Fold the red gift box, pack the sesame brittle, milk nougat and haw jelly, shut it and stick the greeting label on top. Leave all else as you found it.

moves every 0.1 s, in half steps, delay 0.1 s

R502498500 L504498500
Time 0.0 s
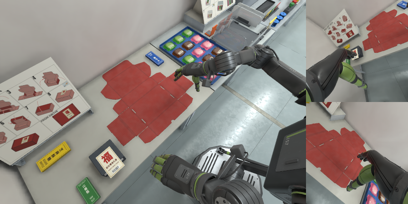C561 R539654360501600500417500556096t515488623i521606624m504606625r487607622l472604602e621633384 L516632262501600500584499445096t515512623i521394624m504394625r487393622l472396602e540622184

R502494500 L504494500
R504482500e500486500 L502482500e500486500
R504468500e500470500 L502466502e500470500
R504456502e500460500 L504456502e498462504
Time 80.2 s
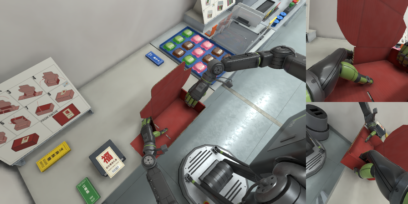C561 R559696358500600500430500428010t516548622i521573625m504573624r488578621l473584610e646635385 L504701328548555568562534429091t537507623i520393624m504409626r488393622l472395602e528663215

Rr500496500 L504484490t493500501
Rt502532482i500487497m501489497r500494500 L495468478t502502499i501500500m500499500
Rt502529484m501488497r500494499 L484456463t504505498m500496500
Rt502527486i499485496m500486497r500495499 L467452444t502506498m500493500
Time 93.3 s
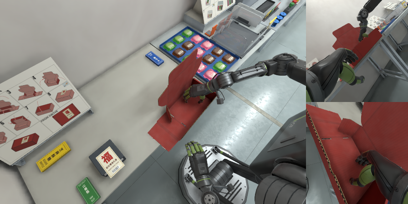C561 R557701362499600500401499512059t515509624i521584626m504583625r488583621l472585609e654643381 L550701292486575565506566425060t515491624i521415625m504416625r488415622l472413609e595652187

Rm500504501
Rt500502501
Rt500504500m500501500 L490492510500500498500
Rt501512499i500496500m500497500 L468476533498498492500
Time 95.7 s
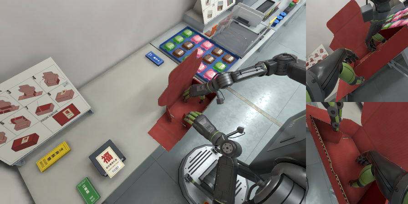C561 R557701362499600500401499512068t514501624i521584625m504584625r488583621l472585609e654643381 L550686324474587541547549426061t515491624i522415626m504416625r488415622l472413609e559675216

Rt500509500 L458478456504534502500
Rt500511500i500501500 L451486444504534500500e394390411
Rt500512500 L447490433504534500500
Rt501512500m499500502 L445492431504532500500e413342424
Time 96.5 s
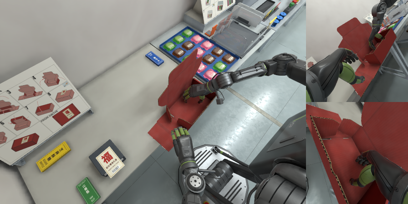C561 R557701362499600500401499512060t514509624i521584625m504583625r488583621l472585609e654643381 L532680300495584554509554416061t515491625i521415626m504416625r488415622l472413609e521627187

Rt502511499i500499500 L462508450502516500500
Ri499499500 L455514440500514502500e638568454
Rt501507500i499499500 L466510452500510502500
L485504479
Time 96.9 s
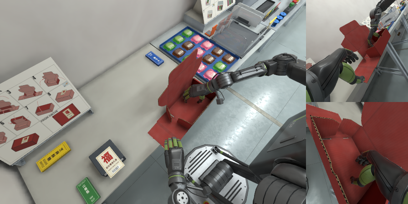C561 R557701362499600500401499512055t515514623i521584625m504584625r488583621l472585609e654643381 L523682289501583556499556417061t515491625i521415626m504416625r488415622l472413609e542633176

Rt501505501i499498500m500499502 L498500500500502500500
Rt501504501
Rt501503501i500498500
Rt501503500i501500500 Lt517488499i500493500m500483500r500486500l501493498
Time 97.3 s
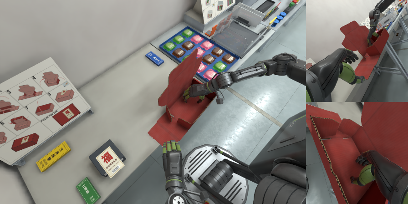C561 R557701362500600500401500512054t515514624i520583625m504583625r488583621l472585609e654643381 L523683287501583556498556417061t515491625i521415626m504416625r488415622l472413609e547635175

Rt501502500 Lt519476500i501481497m500481500r499482498l499485494
Rt501501500 Lt517466494i501482497m500481499r499482497l497485494
Lt511460484i502482495m501481496r498482495l495488494
Rt501500500m500500501 Lt506461477i503482493m501481495r498482494l495489494
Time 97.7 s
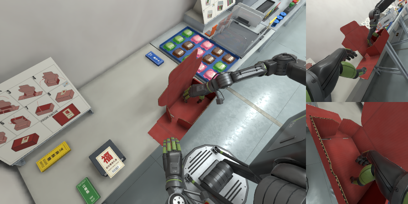C561 R557701362500600500401500512054t515514624i521583625m504583626r488583621l472585609e654643381 L523683287501583556498556417052t534463622i522397623m504395625r487396620l471398603e547635175

Lt501466474i502483493m500481494r498483493l496490493
Rt501500500 Lt498474475i502483491m500482492r498483491l497492494
Rt501499500 Li501484490m500483491r498484490l498495496
Lt501493490i501487490m500486492r499488492l498495496
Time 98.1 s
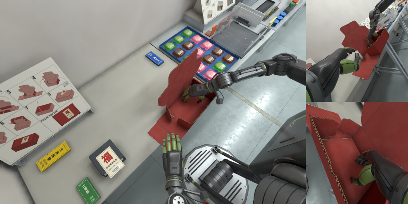C561 R557701362500600500401500512055t515513624i521583625m504582625r488583621l472585609e654643381 L523683287502583556498556417033t540420591i525375614m505370617r484373610l466387596e547635175

Rt501498501 Lt509496492i501490491m500491495r499492494l498495495
Rm500501501 Lt511497492i501492492m500493496r499494496l498495495
Rt501498501 Lt510496491i501491491m500494497r499495497l498495495
Rt501497500 Lt507496491m500494496r500496497l498495494
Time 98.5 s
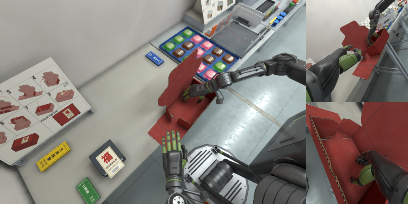C561 R557701362500600500401500512054t515513625i521583625m504582625r488583621l472585609e654643381 L523683287502583556498556417041t548415580i526361602m505356609r483361602l464381590e547635175

Lt505496491m500495496r500496496l498496495
Rt501496500 Lt503497493i500499499m500495496r500496497l498496495
Rm499502501 L502498506t502498495i500499498m500495496
Rt501496500
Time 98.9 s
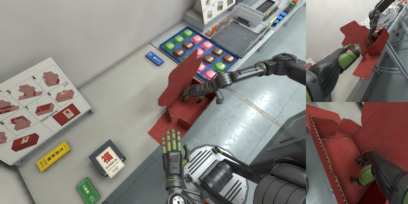C561 R557701363500600500401500512055t515513624i521583625m504582625r488583621l472585609e654643381 L523683287502583556498556417042t554410570i527356597m505349604r482355597l461376585e547635175

Rt501495500i499500500
Li501497496r500499499
Rm500503501 Ll500500501
Rt501494500i500501500
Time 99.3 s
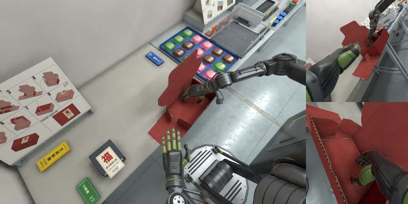C561 R557701362500600500401500512055t515512624i521582625m504582625r488583621l472585609e654643381 L523682288502583556498556417042t555409568i527357598m505347602r482354597l461375583e546635175

Rt501494501 Ll501501501e522520503
Rt501493501 Lr500500499l501501501e544540508
Le551550514
Rm500503502 Lr500499498e555554521
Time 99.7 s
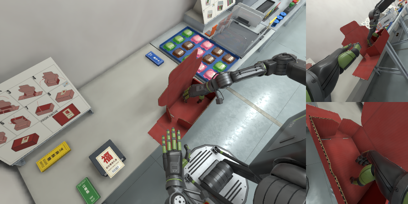C561 R557701362500600500401500512055t515513624i521583625m504582625r488583621l472585609e654643381 L523682288501583556498556417043t555409568i527356596m505347602r482355598l462377585e551639176

Rt501492500 Lr500497496e557558527
Rm500504502 Le558558535
Rt501491500 Le558558543
Le556556549
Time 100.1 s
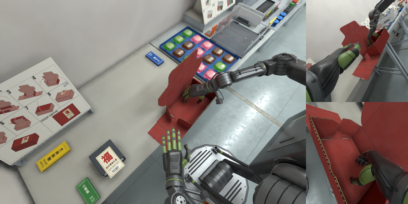C561 R557701363500600500401500512056t515512625i521583625m504582625r488583621l472585609e653643381 L523682288501583556498556417043t555409568i527356596m505347602r483355598l462377585e563652182

Le553556557
Rm499505501 Lt499500500e549552562
Rt501491500 Le541548566
L494498510488506499500e494532542
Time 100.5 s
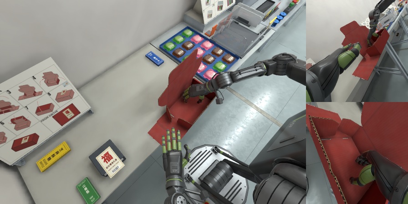C561 R557701362500600500401500512056t515511625i521583625m504582625r488583621l472585609e653643381 L523682288501583556498556417043t555409568i527356596m505347602r483355598l462377585e575664194

Rm499506501 L483496517474510503500e433510511
L475494521466512504500t499500499e402498499
L475494523466514504500i500499498
Rt500492500 L477494523466514504500t501500500
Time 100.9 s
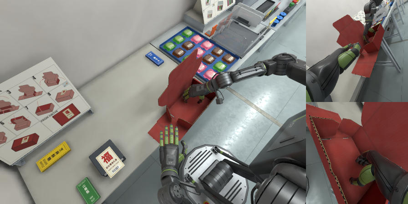C561 R557701362500600500401500512058t515510625i521583625m504583625r488583621l472585609e653643381 L519682290503592539490539408042t553409568i527356596m505347602r483355598l462377585e565668199

Rm500505502 L477496523466512504500
Ri500500501 L477498525466514504500
L475502527468516504500i500497496
Rt500494500m500506502 L470522533476520503500
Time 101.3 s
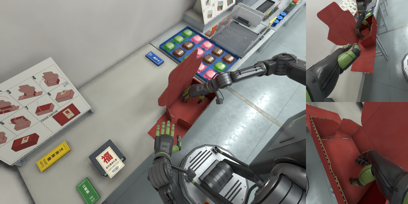C561 R557701362500600500401500512059t516509625i521583626m504582625r488583621l472585609e653643381 L514682294502599513479513403042t555409568i527357598m505347602r483355597l462377585e542665204

L468544543486524501500
Rt499497499 L474556551494528502500t501500500
Ri500500499 L485556555498528502500
Rt499498499 L520534551496514504500t499500500e498518552
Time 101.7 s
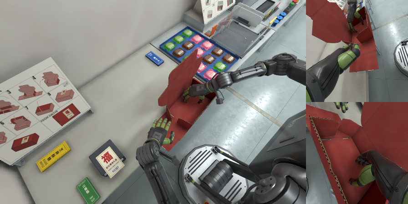C561 R557701362499600500401499512060t515507624i521583626m504582625r488583621l472585609e654643381 L507692303502600502461503408043t555409568i527356596m505347602r483355597l462377585e528663216

Rt499500500 L556508545492498506500t499500500
L572492535488482505500
Rt499502501m499507502 L573484529488472505500i500497496
Rt499502501m499507502 L565482531488468503500i500498497
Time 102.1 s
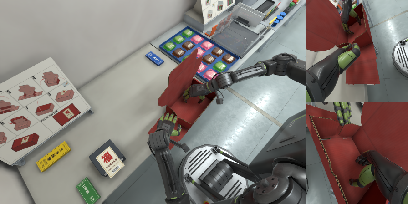C561 R557701362499600500401499512061t516507624i521583625m504583625r488583621l472585609e654643381 L519694311498600494466494406042t554409568i527356596m504347602r483355597l462377585e529667225

Rt499502501 L554482535486466503500t501500501i500499499m500499499
Rt499503500 L546486544488466501500m500499498
L538490552490468500500t500500499m500498497e527522571
Rt499503500 L524494553494470500500t499500499m500498496
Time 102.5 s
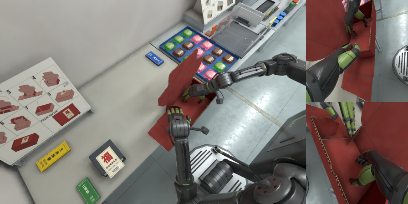C561 R557701362500600500401500512060t515508625i521583625m504584625r488583621l472585609e654643381 L530691319499599485491485402043t555409569i527355595m504347603r483354597l462377585e534671234

Rt499504500 L512496549498476500500i500501501m501497496
L503498530500486500500m500498498r499496495
Rt499504500m500505502 L499498512i500501501m500501501r498495493
Rt499504500 L503482480502504500500t502500501i500501501m500502503r496495493
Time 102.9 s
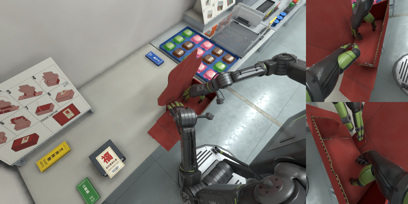C561 R557701363500600500401500512059t515509624i521583625m503585625r488583621l472585609e654643381 L533691327501598483506483402044t554409568i527356596m505344599r484354597l462377585e538674246

L508460448506510500500t501500501r495495493
Rt498505500m500504502 L501446428512512501500r496496493
Rm500503502 L488440421520510501500t499500500r500499498
L474460413522506499500r503504505
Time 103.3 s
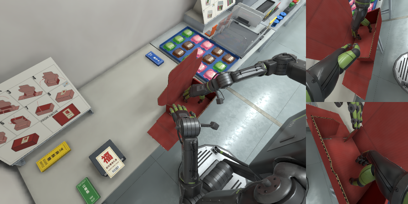C561 R557701363500600500401500512059t516509624i521583625m504585625r488583621l472585609e654643381 L533681316500599490500490401042t555409568i527357597m505346601r479349590l462377585e536673238

L466490404522504499500r503505508e536480366
Rt498506500 L465508400522502499500e567474357
Rm501502502 L469516402524500499500t501500500e588464366
L476530405528498501500r501501501e618460381
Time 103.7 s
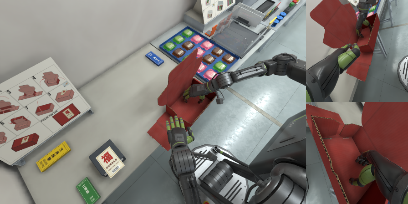C561 R557701363500600500401500512059t515509624i521583625m504584625r488583621l472585609e654643381 L527679296501600508497508400042t555409568i527357597m505346602r482354597l462377585e543669210

Rt497507500 L482548407530494501500t500500499r501500499e639460406
L486558407530492501500t499500500r501500500e637460436
Rm501501502 L486558409530492501500e618464464
Rt497507500 L491538440520494501500r500501501
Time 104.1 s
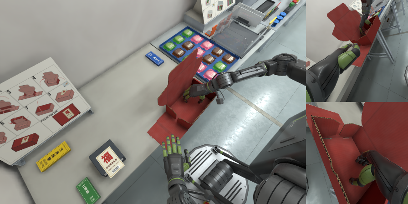C561 R557701363499600500401499512059t515510625i521583625m504585626r488583621l472585609e654643381 L523689276500595532501532405042t555409568i527357597m505346602r483354597l462377585e571660189

Rm501500501 L495516478
Rm501499501 Lt502500500
Lt501500500
hold
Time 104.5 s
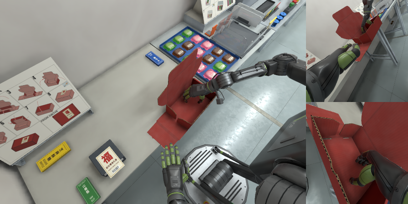C561 R557701363500600500401500512058t515510625i521583625m504585625r488583621l472585609e654643381 L522692271499593538502538407042t555409568i527357597m505346602r483356598l462377585e580658187

Rm501499501 Lt499500500
Rt497507499 L500516498504500500500
Rm501498501 L503552486516500501500
L507584476524498501500
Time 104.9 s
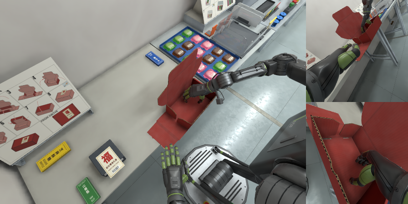C561 R557701363500600500401500512058t515511624i521583625m504585625r488583621l472585609e654643381 L522695270499592540502540408042t555409568i527357597m505346602r483355598l462377585e581658188

L509596474528498501500t501500500e527518527
Rm500498501 L509598480526500501500e501518520
Rt499506500 L507598486522500501500t500500499e485522523
Rt499505500m500497501 L506596502520498501500t499500500e476530533
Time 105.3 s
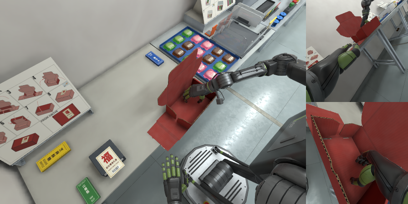C561 R557701363499600500401499512057t514512624i521583625m504584625r488583621l472585609e654643381 L524715266498581558503558419042t556409568i527357597m505346602r483355598l462377585e586662193

L503588522516496501500e468534537
Rt500505500m501497501 L498572542510498500500e470534543
L493538558e476526537
Rm501496501 L491504564t502500500e485512519
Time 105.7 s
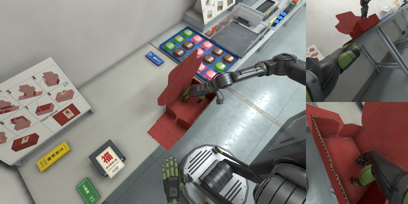C561 R557701363500600500401500512057t514512624i521583625m504584625r488583621l472585609e654643381 L525732272497574567504567426042t554409568i527357597m505346602r483355598l462377585e580669202

Rt500505500 L491480556t501500500e492502504
L492464542e500498494
Rt500504500 L495450528500498500500t499500500e507492484
L497440518502498500500e509486478
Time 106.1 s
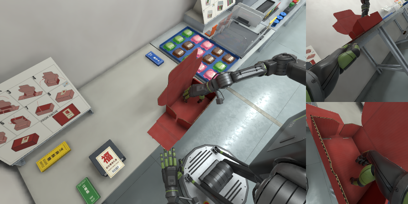C561 R557701363500600500401500512057t514511624i521583625m504584625r488583621l472585609e654643381 L523727283497574567504567426042t555409568i527357597m505346602r483355598l462377585e578670204

L497436518504500500500
Rt501504500m500496501 L495436522506500500500m499500500
L495436528510500500500t501500500m499499499
L497446526510500500500i500498498
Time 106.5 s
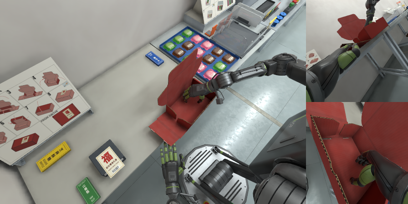C561 R557701363500600500401500512057t514511624i521583625m504584625r488583621l472585609e654643381 L522713287497572569504569428041t555409568i527358598m504347602r483355598l462377585e579668200

Rt501504501m500496501 L497472514506500500500t500500499i501497496
Li501496494
Lt499500500i501496493
Li501496494
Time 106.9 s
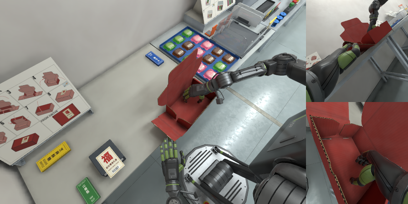C561 R557701363500600500401500512057t514511625i521583625m504583626r488583621l472585609e654643381 L522708289497570572504572430042t555409567i527356596m504346601r483355598l462377585e580668200

Rt502504500 Li501497496
Lt501500501i500500502
L500490506500502500500t513510510i495542530m500541524r504542523l506516516
L497472516502506500500t519531528i493565535m500544523r504536522l510523520
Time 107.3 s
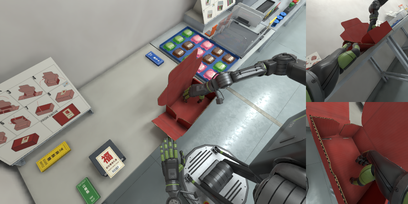C561 R557701363500600500401500512057t514511625i521583625m504583626r488583621l472585609e654643381 L522708289497570572504572431043t556409569i527355595m504347603r483357599l462377585e580668200

L493458524502510500500t505559546i494556526m500534516r504526515l508514513
Rm501496500 L493450526502512500500t468580546i498516506m500515503r502507504l504503502e459494486
Rt503503499 L493450526500512500500t447568529i500487498m500510501r501503502l501500500
L493452526500512500500t455547508i501482496m500508500
